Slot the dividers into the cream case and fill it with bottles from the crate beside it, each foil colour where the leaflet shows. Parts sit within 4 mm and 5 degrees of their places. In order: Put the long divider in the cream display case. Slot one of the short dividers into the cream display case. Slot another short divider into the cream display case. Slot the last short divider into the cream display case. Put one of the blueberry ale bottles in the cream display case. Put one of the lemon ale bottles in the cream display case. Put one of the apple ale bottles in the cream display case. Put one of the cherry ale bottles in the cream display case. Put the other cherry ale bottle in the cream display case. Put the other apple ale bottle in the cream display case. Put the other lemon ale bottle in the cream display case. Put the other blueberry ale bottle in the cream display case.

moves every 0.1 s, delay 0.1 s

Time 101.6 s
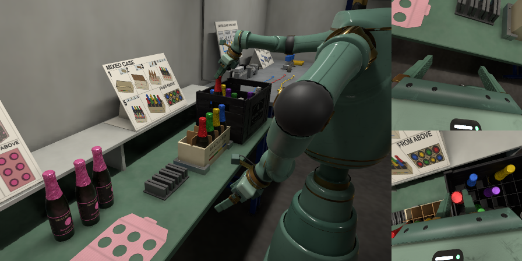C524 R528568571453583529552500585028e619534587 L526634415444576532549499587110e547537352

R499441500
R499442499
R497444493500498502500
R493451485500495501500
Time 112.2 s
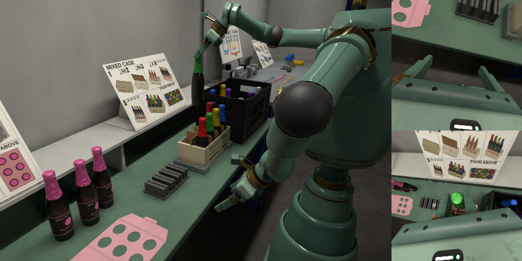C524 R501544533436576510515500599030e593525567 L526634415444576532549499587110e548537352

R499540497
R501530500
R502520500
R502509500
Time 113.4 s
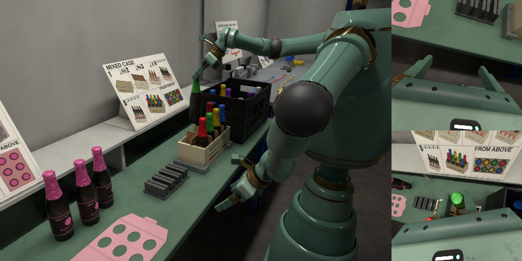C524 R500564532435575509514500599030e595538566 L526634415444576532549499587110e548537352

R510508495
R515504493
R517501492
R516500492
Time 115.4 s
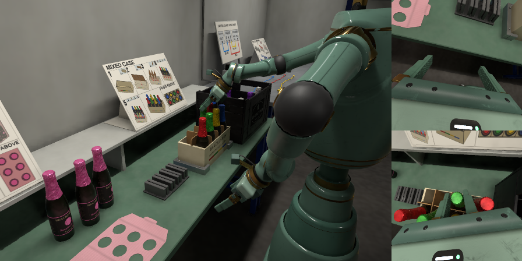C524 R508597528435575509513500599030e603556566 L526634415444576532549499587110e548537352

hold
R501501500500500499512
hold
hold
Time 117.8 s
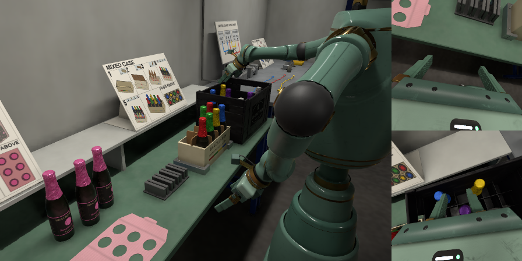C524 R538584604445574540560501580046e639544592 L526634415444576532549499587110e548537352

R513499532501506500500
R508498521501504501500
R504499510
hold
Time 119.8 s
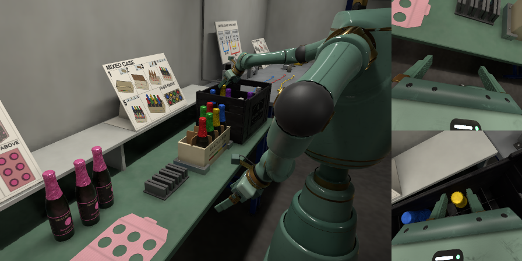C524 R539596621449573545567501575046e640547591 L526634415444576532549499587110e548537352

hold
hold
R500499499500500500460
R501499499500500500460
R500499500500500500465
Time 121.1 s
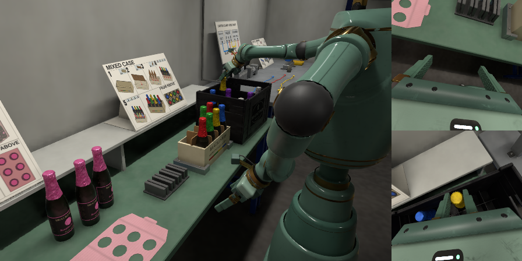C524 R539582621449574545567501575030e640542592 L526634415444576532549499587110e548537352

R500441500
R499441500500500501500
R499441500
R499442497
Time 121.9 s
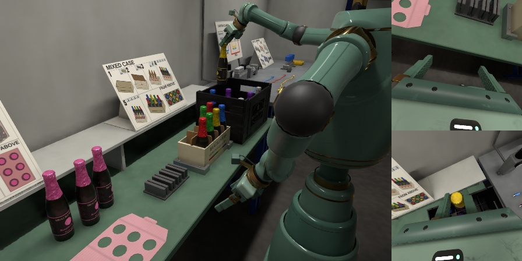C524 R537538617448574543565501576030e632524593 L526634415444576532549499587110e548537352

R477496448501491500500
R476498447500490501500
R476498447500490501500
R478498448500490500500
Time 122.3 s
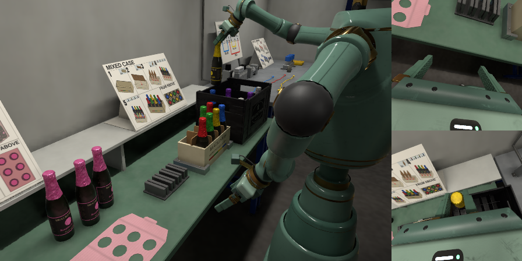C524 R527534596443574536554500584030e622523590 L526634415444576532549499587110e548537352

R478498447500490500500
R477498447500490500500
R477498448500490500500
R478497447500490500500
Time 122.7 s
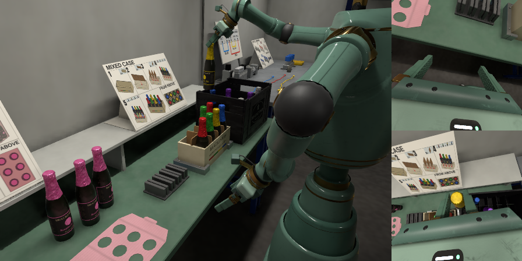C524 R517534573438574527541500591030e611522583 L526634415444576532549499587110e548537352

R479497448500491500500
R478498447500490501500
R478498448500490501500
R479499448500490500500
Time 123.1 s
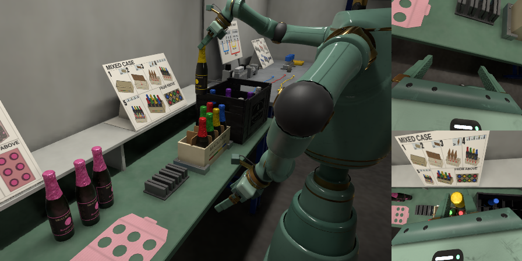C524 R505534547435574517525500597030e598521573 L526634415444576532549499587110e548537352

R479503449500491500500
R480511452500491500500
R485525462500493500500
R491537474500495500500
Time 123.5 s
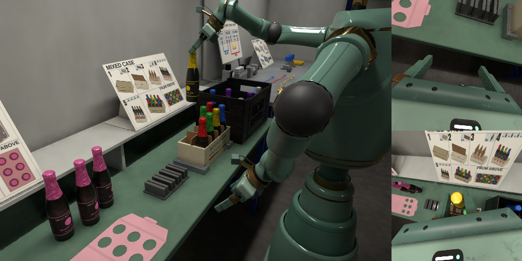C524 R496536527434574508513500599030e588522560 L526634415444576532549499587110e548537352

R496543487
R500542495
R502533500500499500500
R503521501
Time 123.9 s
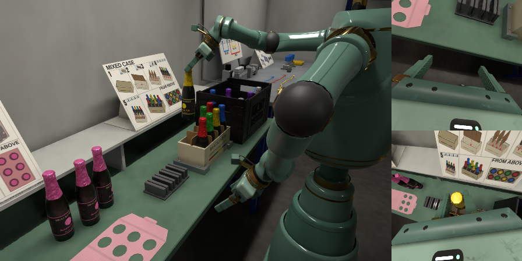C524 R492554517433574504507500600030e586532556 L526634415444576532549499587110e548537352

R502509501
hold
hold
R502498499
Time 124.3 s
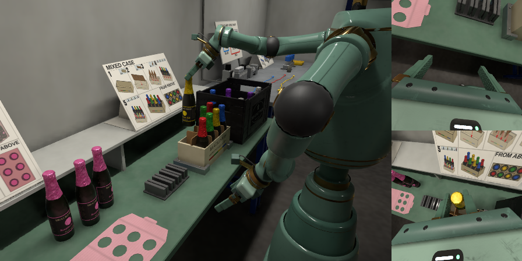C524 R492561517433574504506500600030e587535556 L526634415444576532549499587110e548537352

hold
R501499500500500501504
R501504500
R501509500
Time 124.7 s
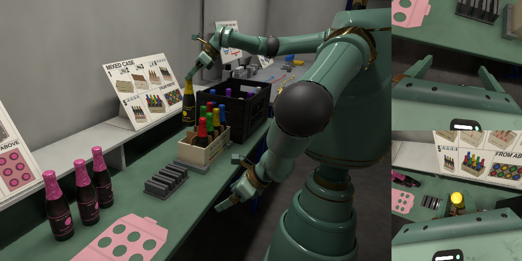C524 R492561517433574504506500600030e587535556 L526634415444576532549499587110e548537352

R503512499
R506513498
R510509495
R514503493
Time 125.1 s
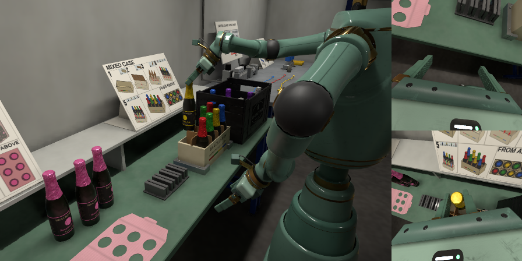C524 R493566517433574504506500600030e588539557 L526634415444576532549499587110e548537352

R516500492
R516500492
R513500493
R509501496
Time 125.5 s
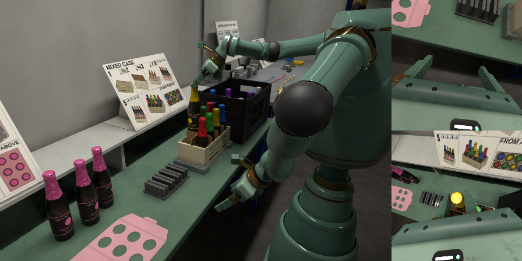C524 R498568514433574504506500600030e590540559 L526634415444576532549499587110e548537352

R505504498
R502508499
R501512499
R501517499
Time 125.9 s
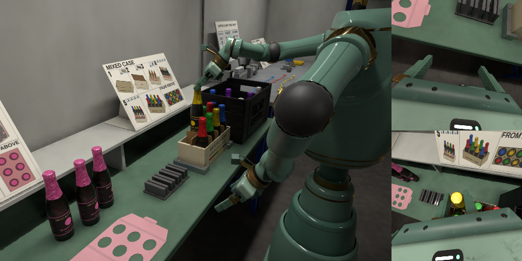C524 R501571513433574504506500600030e591542559 L526634415444576532549499587110e548537352

R501526500
R500533501
R500535502
R500533501
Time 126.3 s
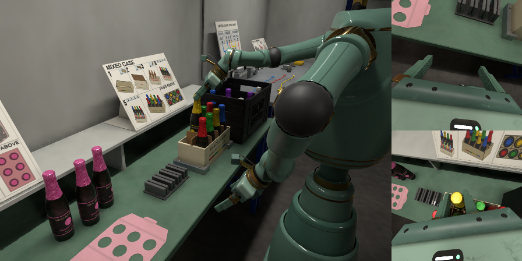C524 R501582513433574504506500600030e592548558 L526634415444576532549499587110e548537352

R501527500
R501521499
R501514500
R502508500
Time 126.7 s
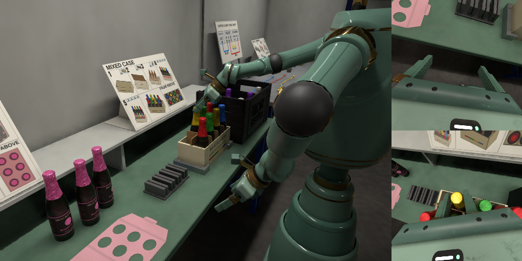C524 R500595513433574504506500600030e594554557 L526634415444576532549499587110e548537352

R502503500
hold
R501501500500500499500
hold
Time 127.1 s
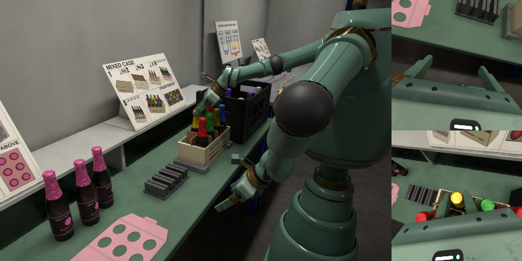C524 R500598513432574504506500600030e594555556 L526634415444576532549499587110e548537352

hold
R501502500500500500512
hold
R501502500500500499500
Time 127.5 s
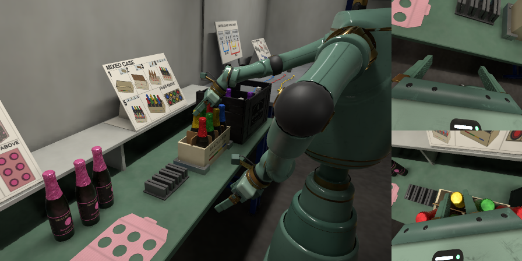C524 R500598513432574504506500600030e594555556 L526634415444576532549499587110e548537352

hold
R500497500
R501489500
R501480502500500500504
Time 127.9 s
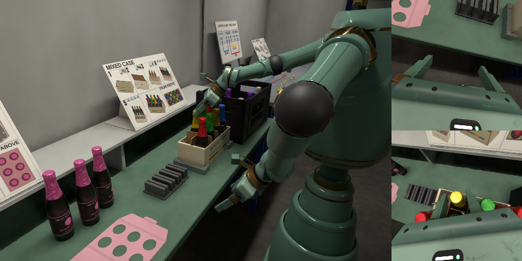C524 R500598513433574504506500600042e594555556 L526634415444576532549499587110e548537352

R504472513500502500500
R508470526500505500500
R513479539500507500500
R517491549500508501500
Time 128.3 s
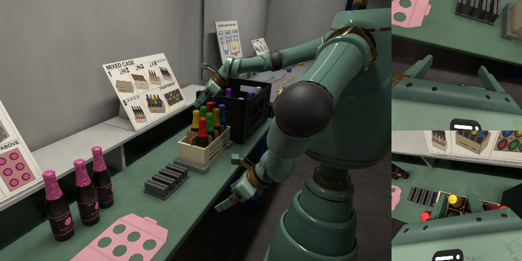C524 R502587518433574507510500600046e595550561 L526634415444576532549499587110e548537352

R518498553500508501500
R519500554500509500500
R519500553500509500500
R518500553500509500500
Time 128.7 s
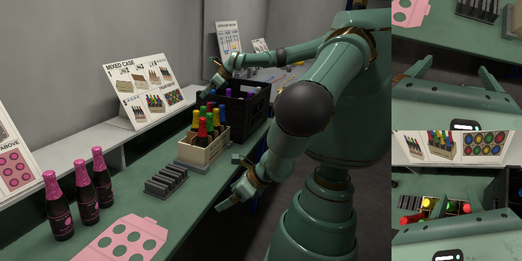C524 R510585541434573515522500598046e606549574 L526634415444576532549499587110e548537352

R518500554500509500500
R519500553500509500500
R519500553500509501500
R518499552501509501500
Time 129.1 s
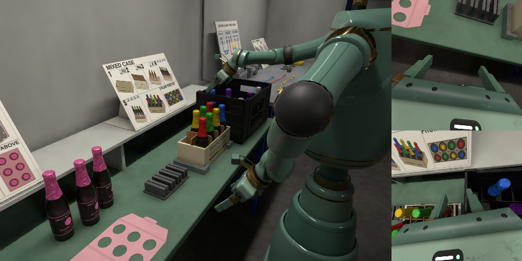C524 R518585564436573523535501594046e619547583 L526634415444576532549499587110e548537352

R517499548501509500500
R516500543500508500500
R512500532500505500500
R508499521500503500500
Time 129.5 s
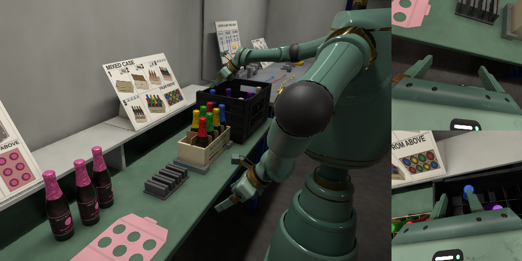C524 R525585585439572532546501589046e629545588 L526634415444576532549499587110e548537352

R504499510500502500500
R501500503
hold
hold
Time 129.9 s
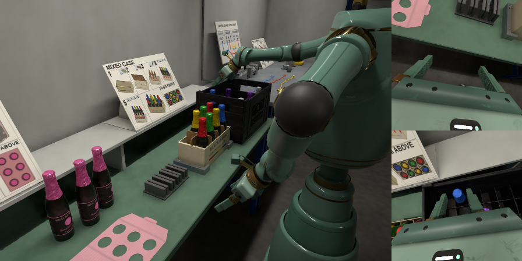C524 R527585591440572533549501587046e631545589 L526634415444576532549499587110e548537352

R497506501
R494513502
R491518503
R491520504501500501500
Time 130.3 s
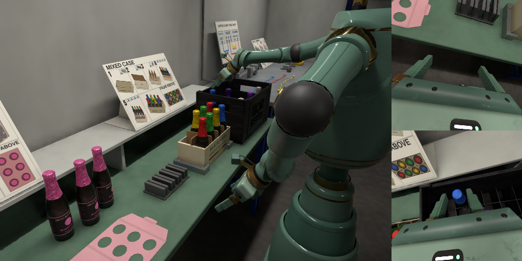C524 R525589592440573533549501587046e630546589 L526634415444576532549499587110e548537352

R493518503
R495513502
R497505502
R499501500
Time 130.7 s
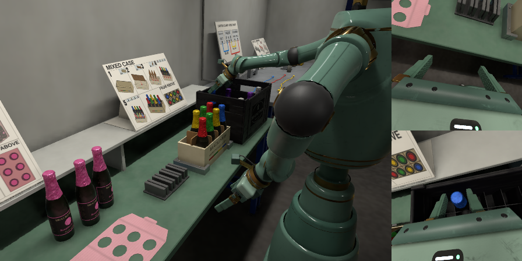C524 R522596593439572534549500587046e627550586 L526634415444576532549499587110e548537352

hold
R500500499500500500460
R500500500500500500460
R501499500500500500460
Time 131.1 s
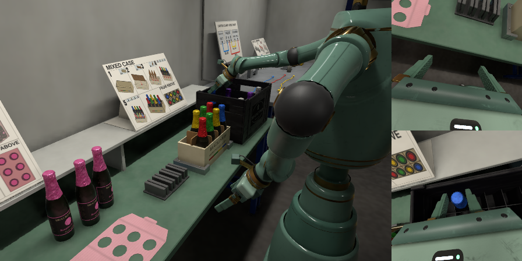C524 R522596593439572534549500587030e627550586 L526634415444576532549499587110e548537352

hold
R500498500
R500489500
R500477500
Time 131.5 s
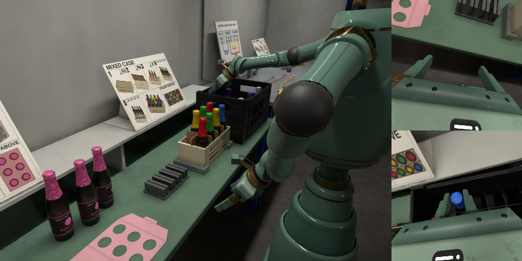C524 R522596593439572534549501587030e627550586 L526634415444576532549499587110e548537352

R500460500
R500448499
R500442500
R499441500
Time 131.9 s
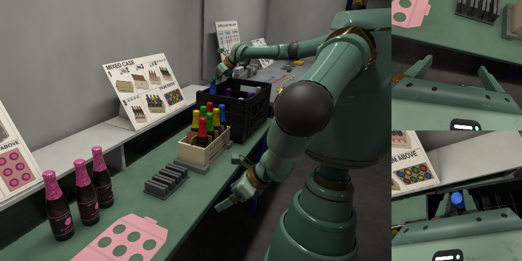C524 R522579593440572534549500587030e627544588 L526634415444576532549499587110e548537352

R499441500
R499440500
R500441500
R499443497
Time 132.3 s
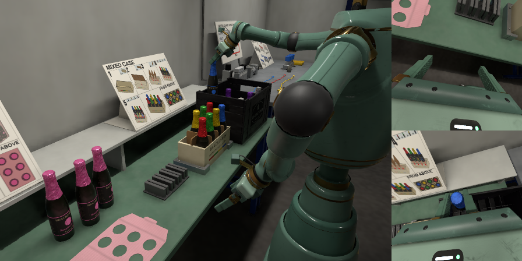C524 R522554593440572534549500587030e625533590 L526634415444576532549499587110e548537352

R495448485500498501500
R490458471500496501500
R485474457500494501500
R483487449500492501500
